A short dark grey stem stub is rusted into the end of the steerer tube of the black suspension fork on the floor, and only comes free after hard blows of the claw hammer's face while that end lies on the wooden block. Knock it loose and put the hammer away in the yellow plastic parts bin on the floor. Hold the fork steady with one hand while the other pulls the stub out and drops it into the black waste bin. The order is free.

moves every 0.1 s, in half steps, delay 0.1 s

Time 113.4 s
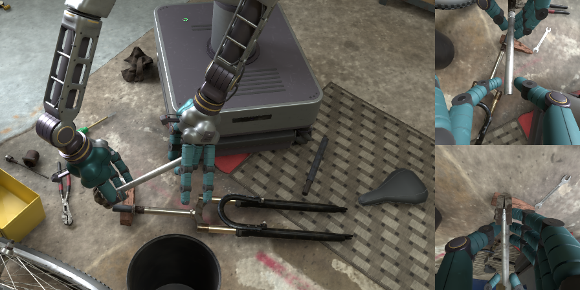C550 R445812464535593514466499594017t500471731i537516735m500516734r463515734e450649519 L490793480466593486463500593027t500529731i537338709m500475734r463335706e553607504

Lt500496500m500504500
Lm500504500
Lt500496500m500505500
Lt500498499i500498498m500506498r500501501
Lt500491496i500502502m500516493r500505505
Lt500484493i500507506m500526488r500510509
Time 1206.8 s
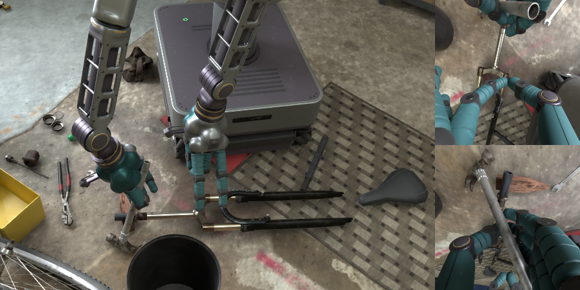C550 R465812460531594513463500593000t500481730i537502733m500505734r463501733e462632497 L503795477485599494464500593000t500514732i537348716m500490735r463346715e545604505

Lr500505503
Li500503503r500505503
Lt500498499m500504498r500505503
hold
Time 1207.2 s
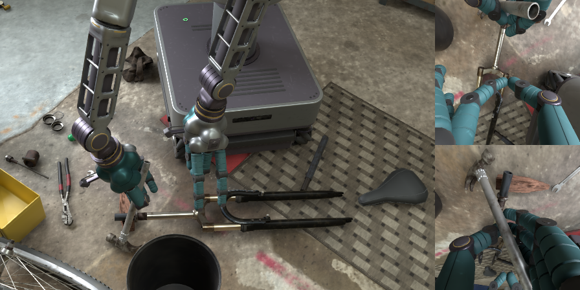C550 R465812460531594513463500593000t500481730i537502733m500505734r463501733e462632497 L503795477485599494464500593000t500514732i537353720m500490735r463353720e545604505

Li500502501
Lt500500499i500499499m500502499r500499500
Lt500507500i500492494m500494500r500492494
Lt500514500i500484487m500485500r500484488
Lt500515500i500483487m500483500r500484487
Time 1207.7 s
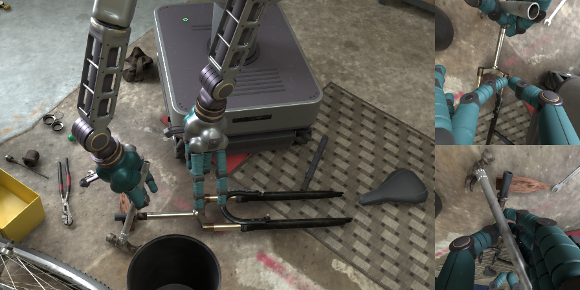C550 R465812460531594513463500593000t500481730i537502733m500505734r463501733e462632497 L503795477485599494464500593001t500517731i537350718m500487734r463350718e545604505

hold
hold
Lt500502500m500499500
hold
L502498501
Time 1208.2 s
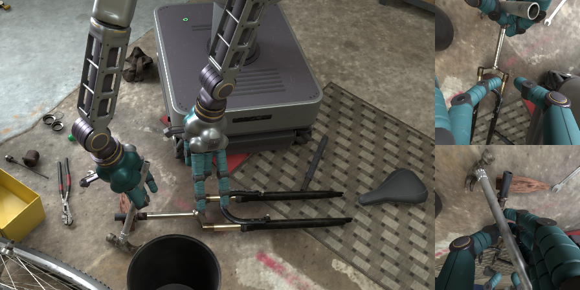C550 R465812460531594513463500593000t500481730i537502733m500505734r463501733e462632497 L503795477485599494464500593030t500530732i537337708m500472734r463336707e545604505

L502502501
L503502503t500496500m500504500
L501500503
Lt500496500m500504500
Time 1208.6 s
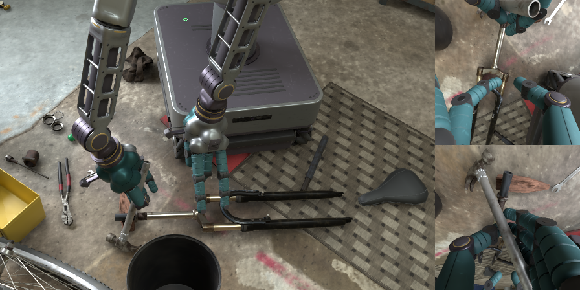C550 R465812460531594513463500593000t500481730i537502733m500505734r463501733e462632497 L503796477485599495464500593026t500529732i537337708m500474734r463336706e546605505

Lt500496500m500504500
Lt500496500m500504500
Lt500496500m500504500
Lt500496500m500504500
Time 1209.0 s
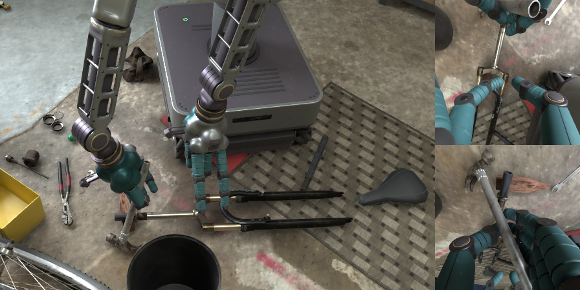C550 R465812460531594513463500593000t500481730i537502733m500505734r463501733e462632497 L503796477485599494464500593017t500524731i537337708m500479734r463336706e546605505

Lt500496500m500504500
Lt500496500m500504500
Lt500496500m500504500
Lt500496500m500504500
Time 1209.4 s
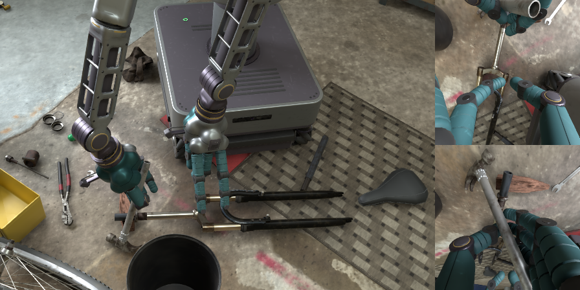C550 R465812460531594513463500593000t500481730i537502733m500505734r463501733e462632497 L503796477485599494464500593008t500520731i537337708m500484734r463336706e546605506

Lt500496500m500504500
Lt500496500m500505500
Lt500496500m500505500
Lt500496500
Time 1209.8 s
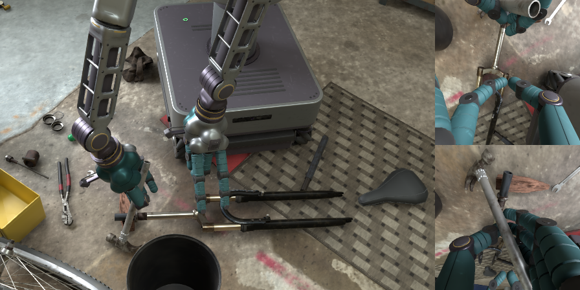C550 R465812460531594513463500593000t500481730i537502733m500505734r463501733e462632497 L503796477485599494464500593000t500516731i537337708m500488735r463336706e546605506

Lt500499500m500503499
Lt500497499i500503503m500505498r500506506
Li500506505r500508507
Li500507506m500505498r500510508
Li500505504r500507505
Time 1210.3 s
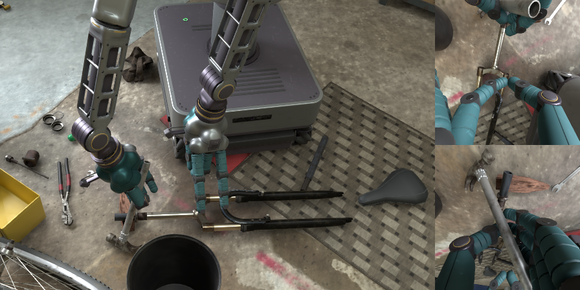C550 R465812460531594513463500593000t500481730i537502733m500505734r463501733e462632497 L503796477485599494464500593000t500515732i537341712m500490735r463342712e546605506

Li500506504r500508506
Lr500508506
Li500506504
Li500507505
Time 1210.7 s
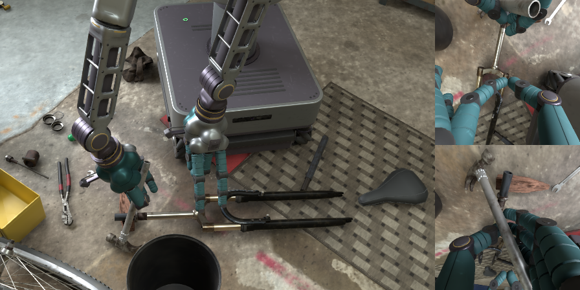C550 R465812460531594513463500593000t500481730i537502733m500505734r463501733e462632497 L503796477485599494464500593000t500515732i537348716m500490735r463352719e546605505

Lr500502501
hold
hold
R502494505499492502500 L507474503500498500500t500500499i500499499m500502498r500498499
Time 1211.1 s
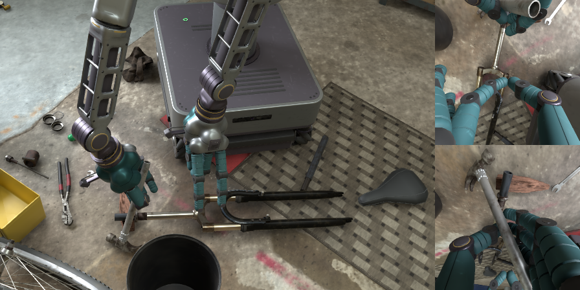C550 R465812460531594513463500593000t500481730i537502733m500505734r463501733e462632497 L503796477485599494464500593000t500515732i537354721m500490735r463355721e546605505

R503496510499486502500 L514448503500496500500t500510500i500492494m500491500r500491494
R503496510499482502500 L520418504500496500500t500519500i500484488m500479500r500484488
R500496511500482500500 L523406507501494498500t500522500i500483487m500476500r500484487
R503496510498480499500t500505498r500499499 L527398509501492498500t500516500m500483500
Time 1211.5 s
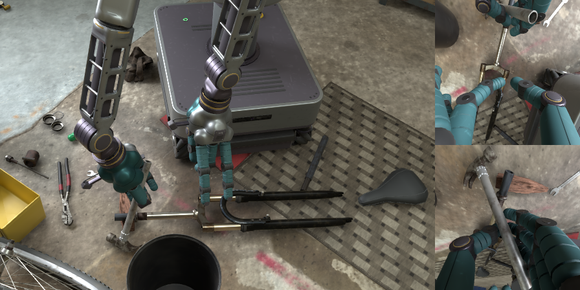C550 R465812462529594515454500589000t500481730i537502733m500505734r463501733e464632496 L506785477485599493461501592019t500525732i537344713m500478734r463344713e542594503

R502496512497480501500 L527396509503492499500
R503498510499480502500t500506498i500497499m500495498r500498499 L531396508505490498500
R503498510499482502500t500505498r500499500 L534396507505488498500
R503498510499482502500t500504498i500498499m500496498r500501500 L536398508505484498500
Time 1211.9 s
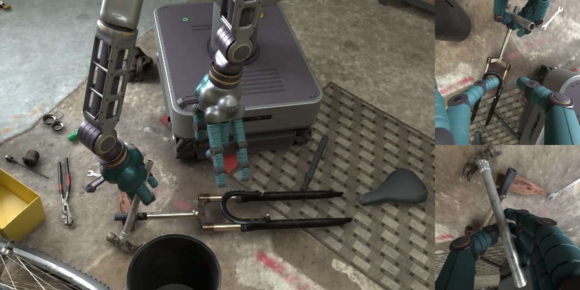C550 R465813464527594519442500582000t500481730i537503733m500505734r463499732e466633497 L512764478486599491454501589043t500537732i537336707m500466734r463336707e535571501

R504500510499482502500t500503499r500501501 L537398509506480496500
R506500511500480500500 L540400508508476497500
R506502511498480499500 L543400507508474497500
R504502510497480501500 L545400506508472497500
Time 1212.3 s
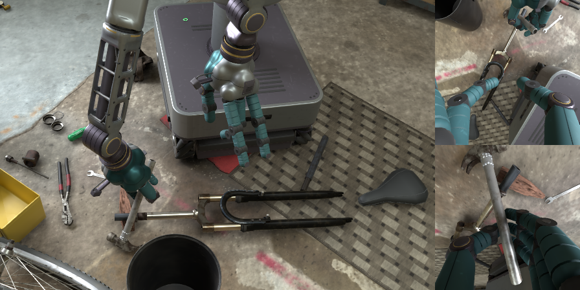C550 R466814466524594523432500573000t500481730i537503734m500505734r463500733e468635498 L520744479488599491441500581044t500538732i537336707m500466734r463336706e535549502

R504504510497482501500 L544400503506472496500
R505506509499482502500 L546400504506470496500
R507506509500482500500 L545402506508470497500
R508506507498482499500t500505498i500496498 L546400504508470497500
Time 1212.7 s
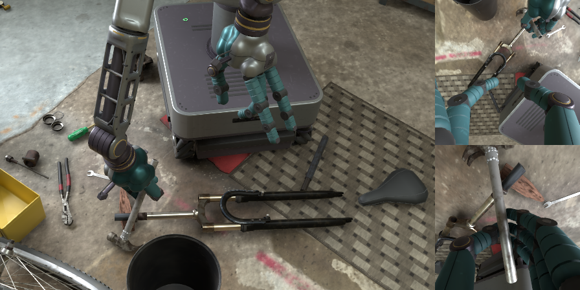C550 R467816468521594526423500564000t500480730i537504734m500505734r463500733e470637499 L529724479492599491425500567044t500537732i537336707m500466734r463336706e541529503

R506506507497486501500t500504499 L548400504506472496500
R502502505497492501500 L546400504505472498500
Rt500505498 L542400504505472498500e585418515
Rt500507497i500494498m500495498r500499499 L536400502508472497500e588422519
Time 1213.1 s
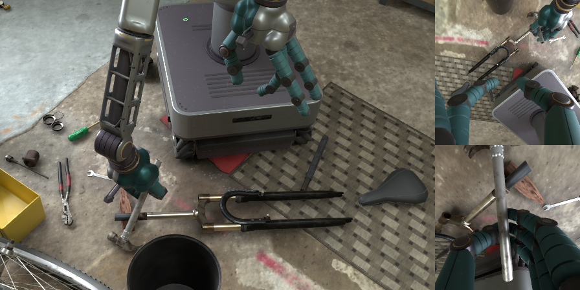C550 R468817469519594527418500557000t500480730i537504734m500505734r463500733e472641502 L538704480495600492413500549044t500537732i537336707m500466734r463336706e551510507

Rt500509496i500494497m500494497r500498498 L528400501506472496500e589428521
Rt500510496i500493497m500493497r500497498 L513400501507474499500e588434523
Rt500512495i500492496m500492496r500497498 L505398498505476498500e577438529
Rt500513494i500492496m500491496r500497499 L490398498507478499500e579446528
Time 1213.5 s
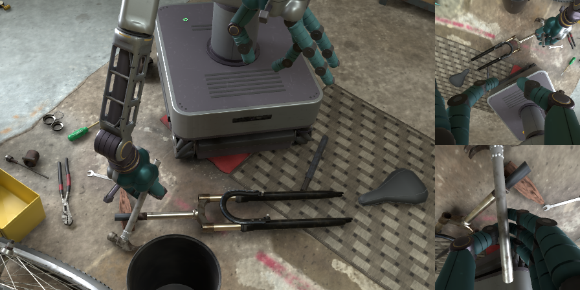C550 R468817469519594527418500557000t500482730i537502733m500505734r463498731e472641502 L542684479498600494405500532044t500538732i537336707m500466734r463336706e565493513

L481398499507478499500e570454529
Rt500512495i500495498m500490496 L473400498507480499500e558460528
L467404497506482500500e556470521
L467416497506484500500e547478517
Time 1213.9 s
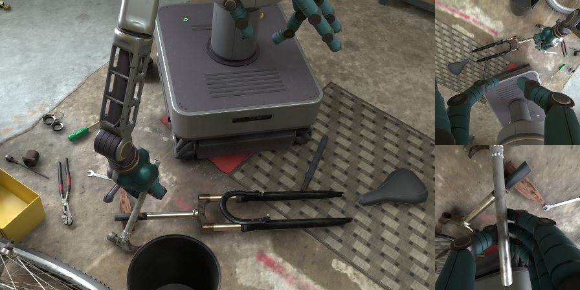C550 R468817469519594527418500557000t500483729i537499732m500506734r463496730e472640501 L538664479500600497401500516044t500538732i537336707m500466734r463336706e576481522

L472426495504488500500e533484514
R502496501 L477442497504490500500e532492507
L483454499504492502500e535500499
L491472501
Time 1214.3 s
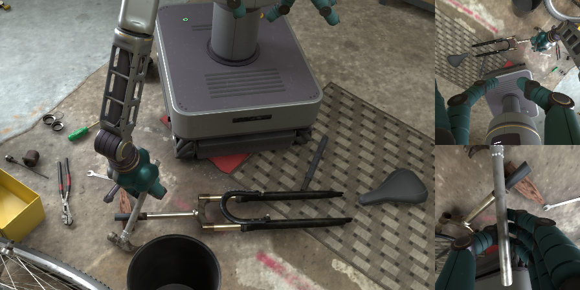C550 R468817469519595527418500557000t500484729i537499732m500506734r463496730e472640502 L533650478501600499400501507044t500538732i537336707m500466734r463336706e583475526

Ri500497499
hold
R500494500
hold
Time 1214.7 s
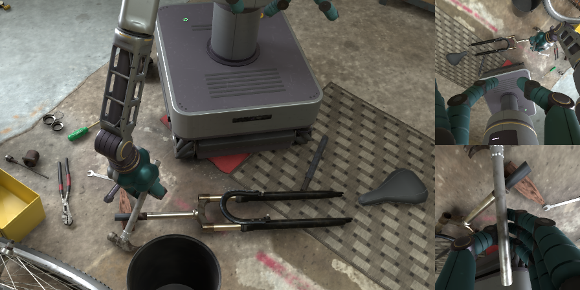C550 R468818469519595527418500557000t500484729i537499732m500506734r463496730e472640501 L532648478500600500400500506044t500538732i537336707m500466734r463336706e586475527

hold
hold
R499496502
hold
Rt500512495
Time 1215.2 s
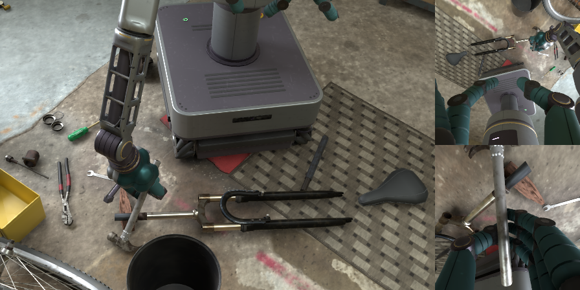C550 R468818469519595527418500557000t500484729i537499732m500506734r463496730e472640501 L532648478500600500400500506044t500538732i537336707m500466734r463336706e586475527

hold
Rt500510495i500499499m500490496r500501500
Rt500512495i500498499m500489496r500499500
R501498503499498502500
R504502506497496501500t500508497i500499500m500491497r500502501
R506506511497496503500t500505498i500501501m500493498r500504502
R507508514495498502500t500502499i500503501m500494498r500505502
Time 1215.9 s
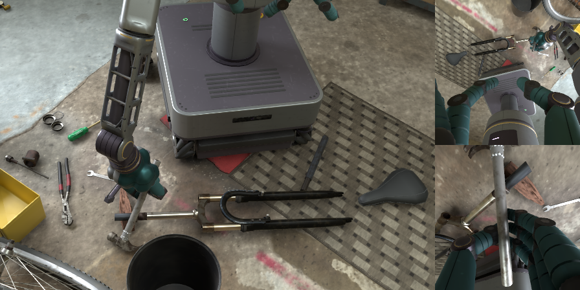C550 R468818470518595527417500556000t500484729i537499732m500507735r463495730e473641501 L532648478500600500400500506044t500538732i537336707m500466734r463336706e586475527

R508508512495498502500i500502501
R506506511495500502500
R505506509496500505500t500503499
R504506510496500505500i500502499m500498498r500505501
